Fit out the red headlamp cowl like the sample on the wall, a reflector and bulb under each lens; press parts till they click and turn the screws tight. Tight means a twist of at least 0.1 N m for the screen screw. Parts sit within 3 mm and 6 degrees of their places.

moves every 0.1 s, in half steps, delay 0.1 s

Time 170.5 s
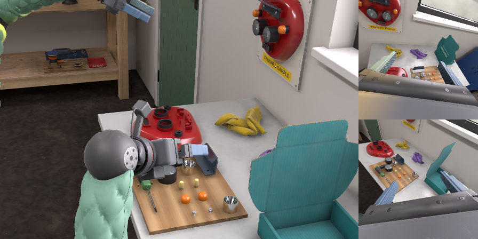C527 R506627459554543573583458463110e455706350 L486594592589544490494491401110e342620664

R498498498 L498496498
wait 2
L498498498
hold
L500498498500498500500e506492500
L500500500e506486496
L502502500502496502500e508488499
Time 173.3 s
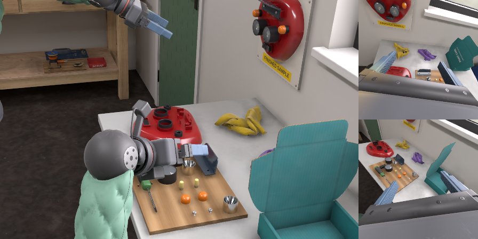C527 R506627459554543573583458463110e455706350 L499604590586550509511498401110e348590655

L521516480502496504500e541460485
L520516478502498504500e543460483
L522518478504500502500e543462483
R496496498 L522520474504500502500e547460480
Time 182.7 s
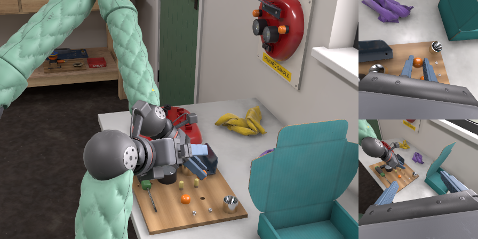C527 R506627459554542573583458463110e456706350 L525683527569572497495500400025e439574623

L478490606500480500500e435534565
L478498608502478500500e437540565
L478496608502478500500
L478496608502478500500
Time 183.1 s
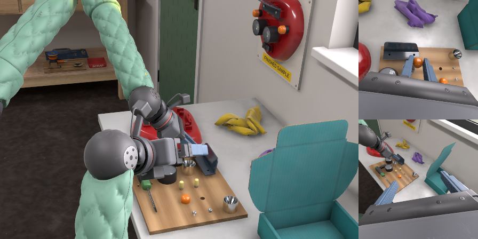C527 R506627459554543573583458463110e456706350 L521680549569572506510499400025e421580639

L476496608502480500500
L476496608502480500500e430550550
L478496604502480500500e434524533
L478496606502478500500e437500517
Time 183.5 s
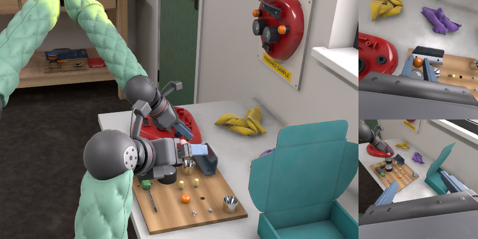C527 R506627459554542573583458463110e455706350 L517680569568572515522499402025e403591652

L478494606502478500500e440490509
L476496608502478500500e442484504
L476496610502478500500e448474498
L476496610502480500500e451470494
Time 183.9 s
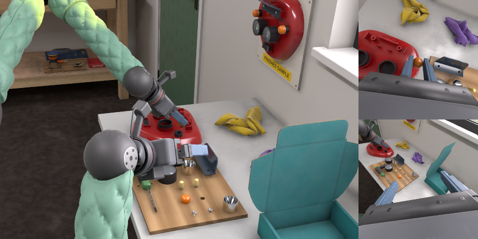C527 R506627459554542573583458463110e455706350 L512680592565572525536499407025e387589655

L475494612502480502500e455470489
L474496608500478502500e463472489
L476496606500478500500e469476490
L476498604502480500500e475482492
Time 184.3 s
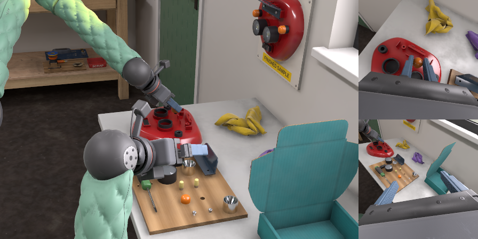C527 R506627459554542573583458463110e455706350 L507680618559572535552500414025e375582653

L478502600502482500500
L481508586500486500500
L483516569500488500500
L487518545
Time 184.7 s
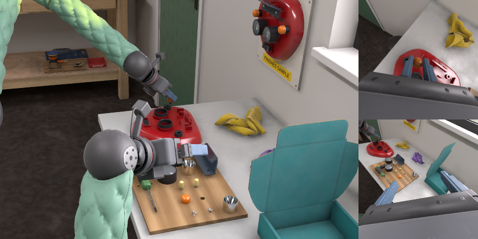C527 R506627459554542573583458463110e455706350 L502681640554572543562500422025e368577650

L492516525
L495506510
L496500502
hold
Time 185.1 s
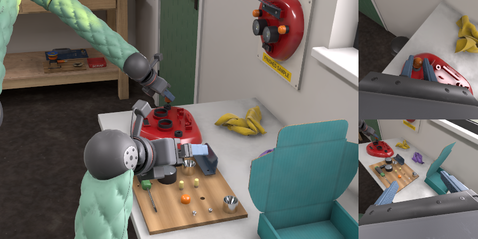C527 R506627459554543573583458463110e455706350 L501685647553572544564500424025e368578651

hold
L495496492
L491496487
L493496488
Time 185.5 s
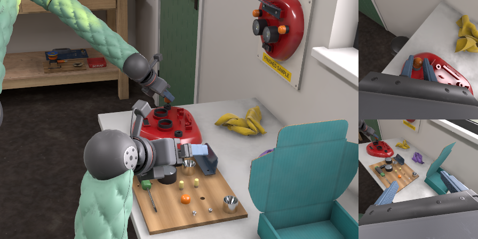C527 R506627459554543573583458463110e455706350 L500685646553572544565500424025e368578651

L496496494
hold
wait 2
L498500498
L498504498
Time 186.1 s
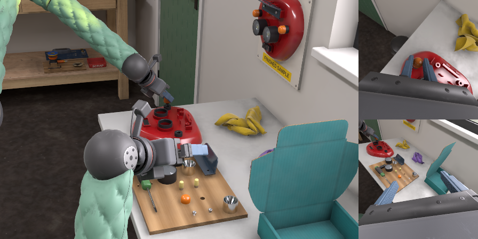C527 R506627459554543573583458463110e455706350 L500685645553572544564500424025e367578651

L498508500
L498508500
L496506498
L496506496
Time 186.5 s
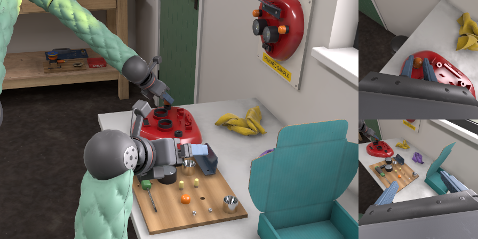C527 R506627459554543573583458463110e455706350 L500687645553572544564500424025e368579652

L498508498
L500508498
L500508500
L498512500
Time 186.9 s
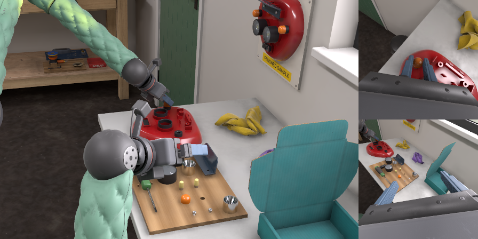C527 R506627459554542573583458463110e455706350 L500689645553572545565500424025e369581652

L498518500
L500522500
L500528500
L500498500500500500500
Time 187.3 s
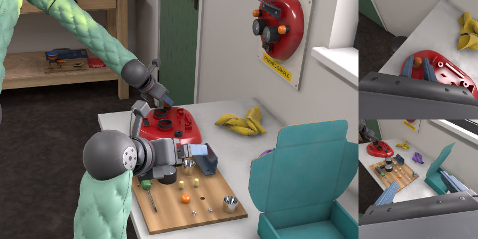C527 R506627458554542573583458463110e455706350 L500689645554571546564500424025e369582653

L500498500498500502500
hold
hold
hold
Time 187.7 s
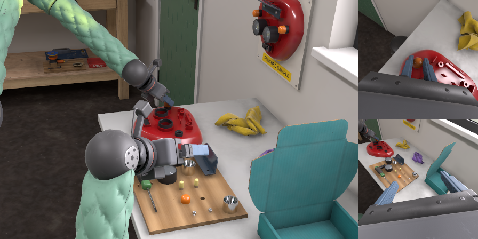C527 R507627459554543573583458463110e455706350 L500689645554571545564500424025e369581652

hold
L498496498500500500500
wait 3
L498496498500500500510
L498496498500500500509
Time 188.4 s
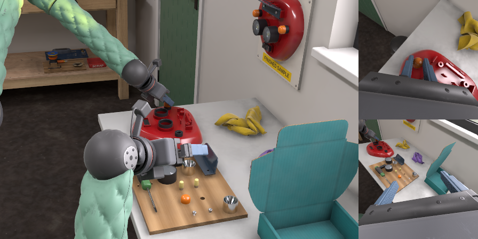C527 R506627459554543573583458463110e455706350 L500689645554571545565500424025e369581653

hold
hold
hold
hold
L496476498
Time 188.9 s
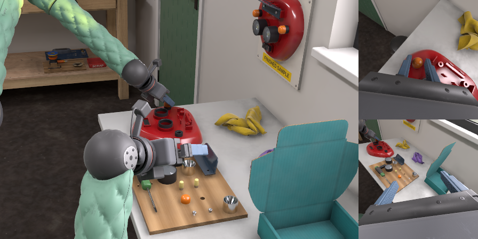C527 R506627459554543573583458463110e455706350 L500689645554571545565500424034e369581652

L495454492498502502500
L499440464500506502500
L505444433500512500500
L509464407500518500500
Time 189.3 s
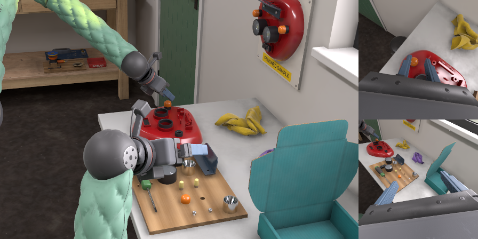C527 R506627459554542573583458463110e455706350 L500681640554572543562500422034e367575649

L512486391500520500508e531520512
L513500383500522500500e544534519
L511502385498522500500e550536518
L511500383498522500500
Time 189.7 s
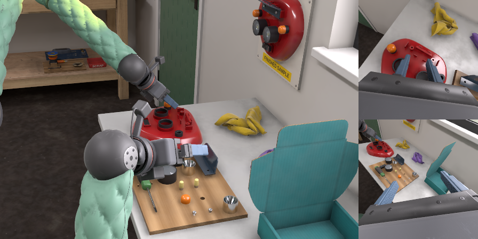C527 R506627459554543573583458463110e456706350 L503678617560572535550501413042e371576650

L511500383500522500500
L511500381500524500500
L511500381500524500500
L511500381498522500500
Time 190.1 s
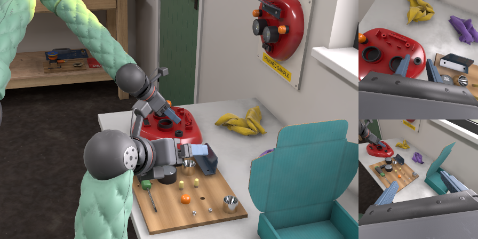C527 R506627459554543573583458463110e455706350 L506679596564573526537501407042e382582652

L511502385498522500500e585560512
L510502391498522500500e583566512
L507500403500520500500e579526490
L508498401500518498500
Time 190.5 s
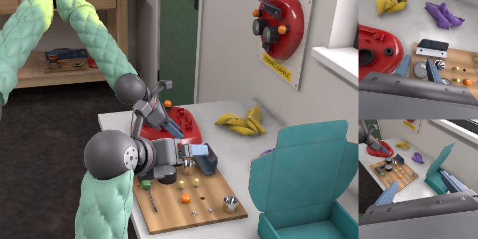C527 R506627459554543573583458463110e455706350 L509680569567573514520500402042e398593654

L510498391500520498500
L509500383498522500500
L509500379498524502500e600446422
L509502383498524500500e596456420
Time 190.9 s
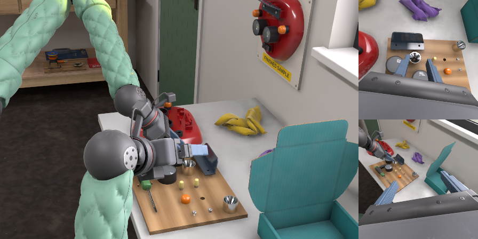C527 R506627458554543573583458463110e455706350 L511680546568573504505501400042e417583643

L509504385498522500500e594462417
L508510395500520500500e590474419
L508518415500514500500e581488432
L505520439498510500500
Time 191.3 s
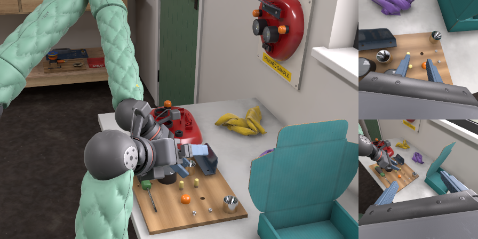C527 R506627459554543573583458463110e456706350 L514683522568573494491501400042e435575627

L501520464
L499514482
hold
hold
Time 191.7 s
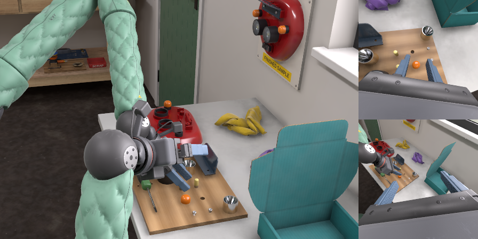C527 R506627459554543573583458463110e456706350 L514687516567573491488500401042e444575620

L498496498
hold
L500506498
L500522498
R498498498 L500536498
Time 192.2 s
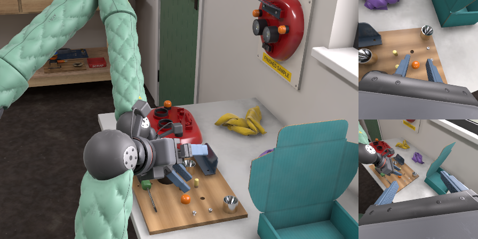C527 R506627459554542573583458463110e456706350 L515688515567573491488500401042e445575619

L498542498
L498540500e535534491
L498528500e528532494
L498516498
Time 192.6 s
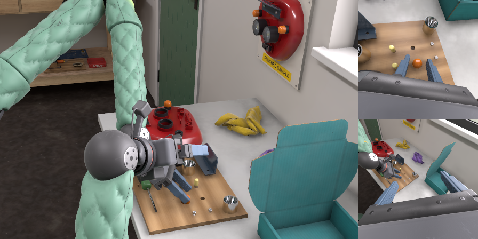C527 R506627459554543573583458463110e456706350 L515696515567573491488500401042e451581618

hold
hold
L498496498502500500460
L498498500502500500460
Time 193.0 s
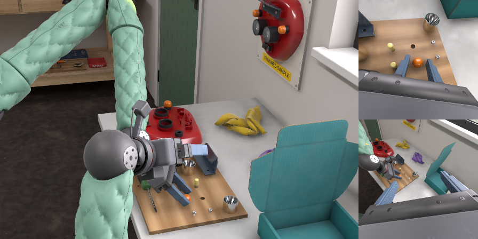C527 R506627459554542573583458463110e456706350 L515698515567573491488500401042e452583618

L498498500500500500460
hold
hold
hold
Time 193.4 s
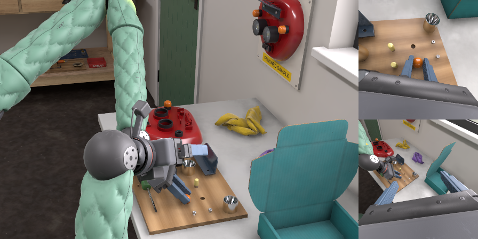C527 R506627459554543573583458463110e456706350 L515698516567573491488500401025e452583618

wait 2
L498478498
L498456500
L497432514500496500500e461466511
L496422532500492498500e444466524
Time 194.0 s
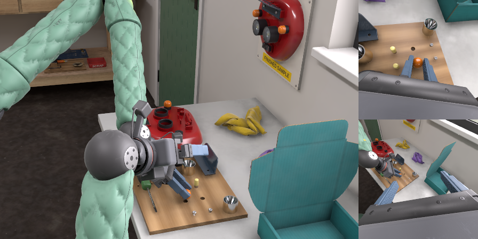C527 R506627459554543573583458463110e456706350 L515693516567573492488500401025e449579619

L495430563500488500500e429478544
L495452587502482500500e428500556
L494472603502478500500e431520563
L494488605502478500500e438532561
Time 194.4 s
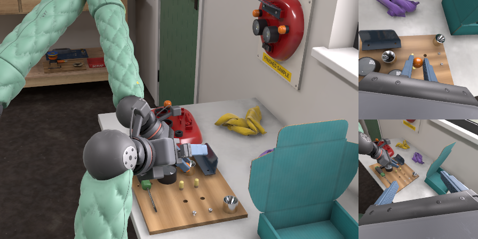C527 R506627459554542573583458463110e456706350 L514680531568573499498500400025e433575629

L494494607500478500500
L492498607500476500500
L492496609502476500500
L492496611502476500500e436554553
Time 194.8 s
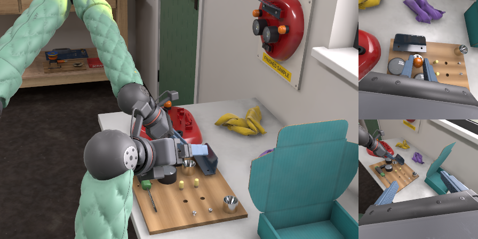C527 R506627459554543573583458463110e456706350 L513680554567573509514499401025e416584644

L492496611502476500500e434560553
L493498613502476500500e435556545
L492500607502478500500e442540533
L492504601502480500500
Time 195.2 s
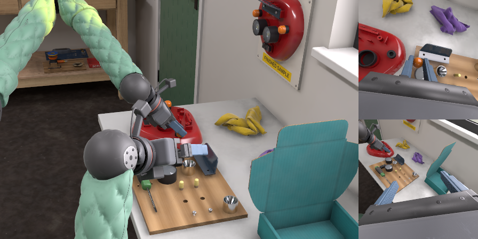C527 R506627459554543573583458463110e456706350 L511680577565574520530499405025e400597656

L492510585502484500500
L493516569502488500500
L495518544
L496514524502496500500
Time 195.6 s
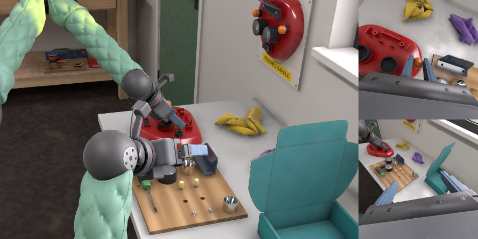C527 R506627458554542573583458463110e455706350 L510683594563573527540500408025e389599659

L497508510
hold
hold
hold
hold
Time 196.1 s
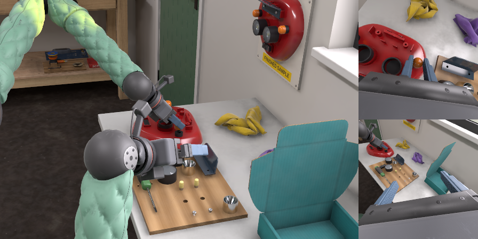C527 R506627459554543573583458463110e455706350 L510685596562573528541500409025e388599659

L498498500
L498502500
L498506500
L498508498
L498508498
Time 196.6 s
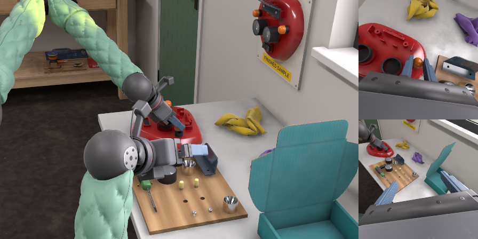C527 R506627459554543573583458463110e455706350 L510687596562573528541500409025e388600659

L496508498
L496508500
L498508500
L498508498
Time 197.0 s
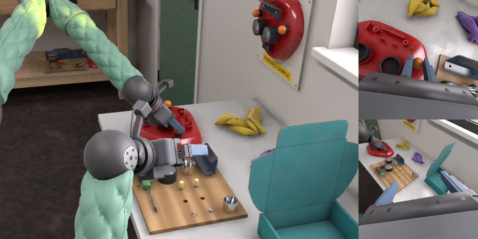C527 R506627459554543573583458463110e455706350 L510689596562573528541500409025e389602660

L498512500
L500518500
L500522500
L500526500
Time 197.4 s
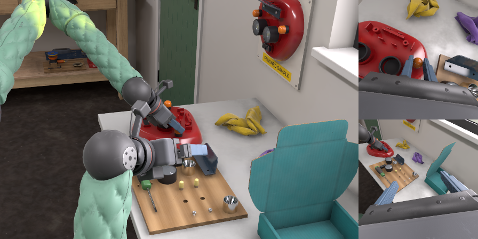C527 R506627458554542573583458463110e455706350 L510689596563572529541500409025e389603660

L498498500498500502500
hold
hold
hold
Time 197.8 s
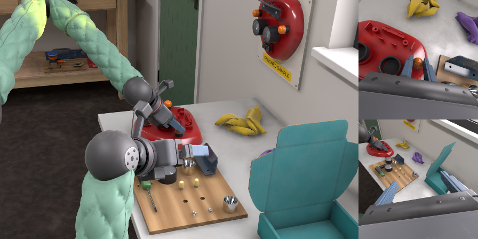C527 R507628459554543573583459463110e455706350 L511689597563573528541500409025e389602660

hold
hold
L498496498500500500500
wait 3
L496496500500500500510
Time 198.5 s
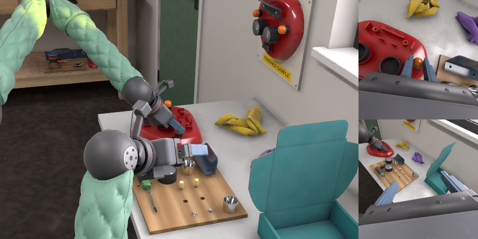C527 R506627459554543573583458463110e455706350 L510689596563573528541500409025e389602660

L496496500500500500509
hold
L498496498
hold
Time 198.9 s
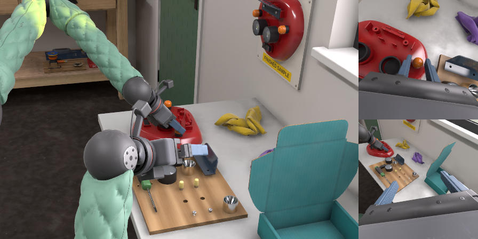C527 R506627459554543573583458463110e455706350 L510689597563573528541500409034e389602660

hold
L498492498
L496478498
L496460498498500502500
L502436494496494504500
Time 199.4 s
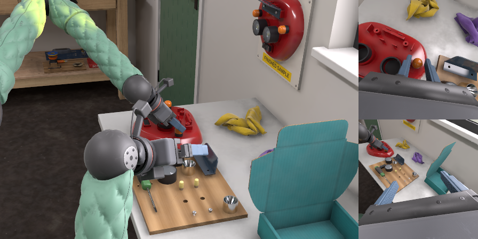C527 R506627459554543573583458463110e455706350 L510687596563573528541500409034e389601660

L507424489496486506500
L511444485495476510500
L515470483493470513492
L516490479491468513500
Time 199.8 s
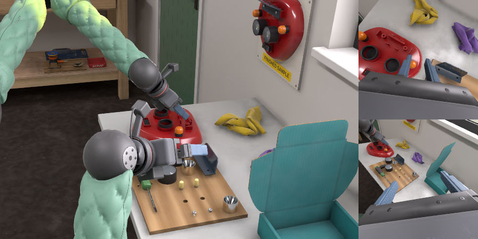C527 R506627458554542573583458463110e455706350 L512675594554578533552500415034e391594656

L516496477491466513500
L514498477491466513500
L514498477491468513500
L514498477491468513500
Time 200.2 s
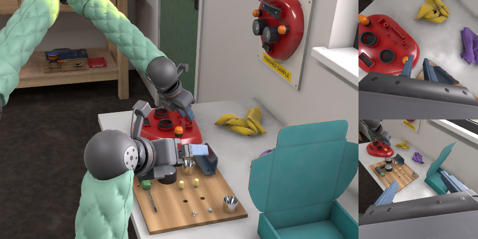C527 R506627459554543573583458463110e455706350 L516675590537584539572500430026e405586649

L516498477491466513500
L514498477491466513500
L514498477491468513500
L514498475491468513500
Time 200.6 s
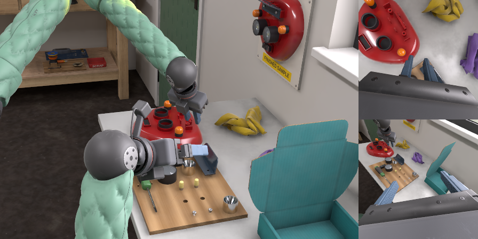C527 R506627459554543573583458463110e455706350 L520675585521589540585504447026e418578639

L514496475491468513500
L516496473489468513500
L516498475491468513500
L514498475491468513500
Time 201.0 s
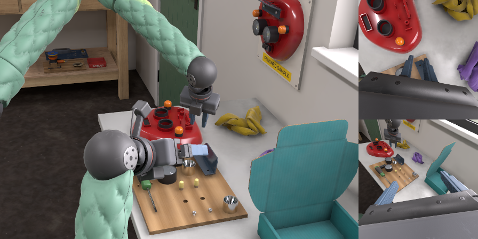C527 R506627459554543573583458463110e455706350 L524675579501594535595510471026e428574631

L514496473491466515500
L516496473491466515500
L516496473491468513500
L516496471491468513500
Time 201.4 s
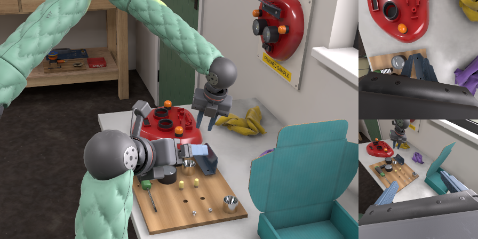C527 R506627459554543573583458463110e456706350 L528675574482595527598520495026e438574624

L516496473491468513500
L516498471491468513500
L518500471491468511500
L520510472493474509500
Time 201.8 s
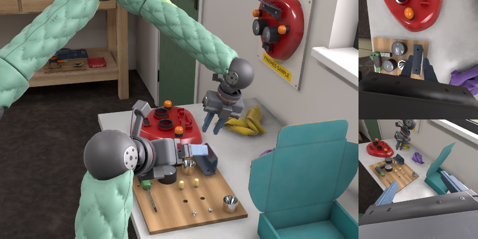C527 R506627459554543573583458463110e456706350 L532676568468594515594529516026e445575619

L520518472494480506500e549536480
L516520477496488504500e543546491
L509518487e534540495
L502508494500500500500e524524494
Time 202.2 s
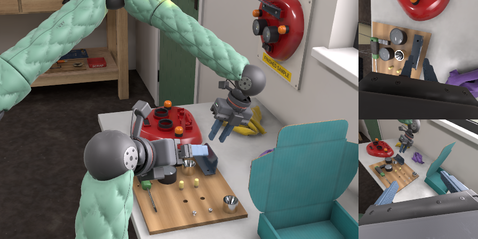C527 R506627459554543573583458463110e456706350 L536679563463593507590534527026e452581617

hold
hold
L498496498
L498500498
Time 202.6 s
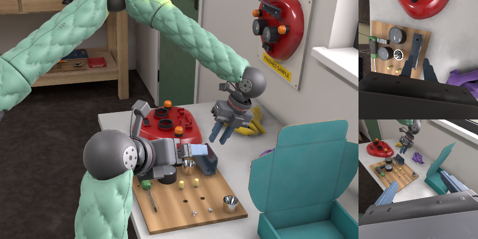C527 R506627459554542573583458463110e456706350 L536681563463592507590534527026e453583617

L494510498
L490522501
L484532501
L482538499
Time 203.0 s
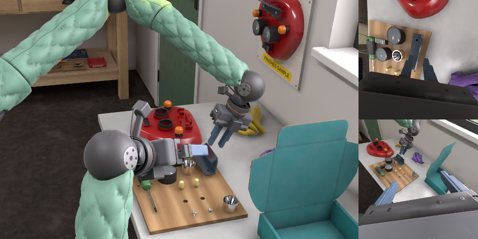C527 R506627459554543573583458463110e456706350 L535685563463592507590534527026e454584618

L482536497
L486530499
L488522499
L490514499
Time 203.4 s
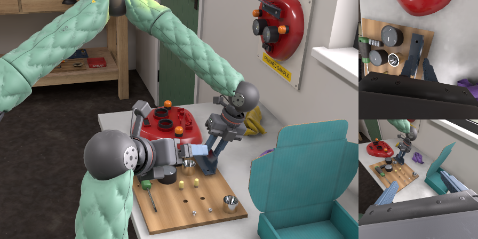C527 R506627459554543573583458463110e456706350 L532693563463592507590534527026e454587619

L494506498
hold
L498496498
L498496498500500500474
hold
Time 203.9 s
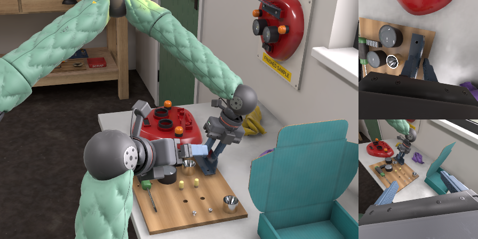C527 R506627459554543573583458463110e456706350 L531694563463592507590534527026e454588620

hold
hold
hold
hold
L498474500
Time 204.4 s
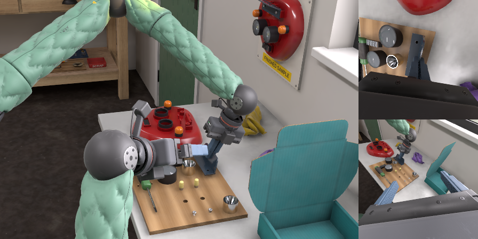C527 R506627459554543573583458463110e456706350 L531694563462592507590534527003e454588620

L496450502
L493426515
L490412533
L485422561500502500500
